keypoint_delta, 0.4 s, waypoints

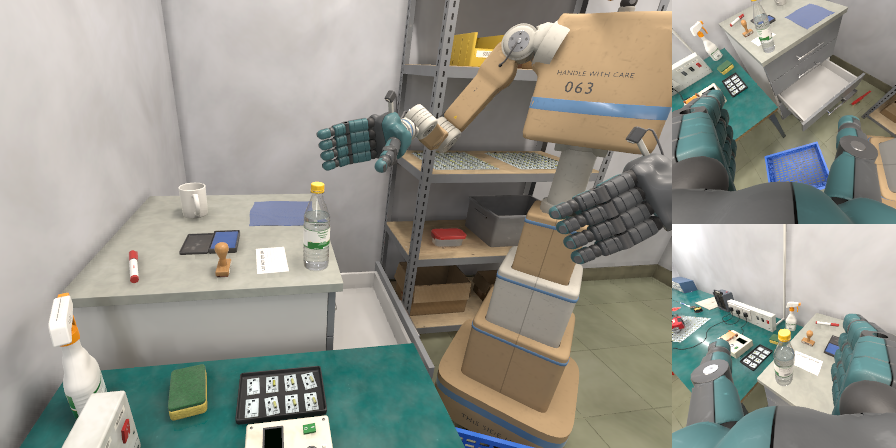R 51 202 841, -72 23 -66, -67 1 74, 156, tips 0 -96 181, 43 93 184, 14 93 184, -14 93 184, -43 93 184. L 463 258 620, -74 59 30, 47 14 87, 156, tips 0 97 180, 43 -93 183, 14 -93 183, -14 -93 183, -43 -93 183. Camera 1362, 2 42 91, 100 -4 0

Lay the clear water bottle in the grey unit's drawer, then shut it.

R500597500t500500500i500500500m500500500r500500500l500500500 L500500501500499500500499500
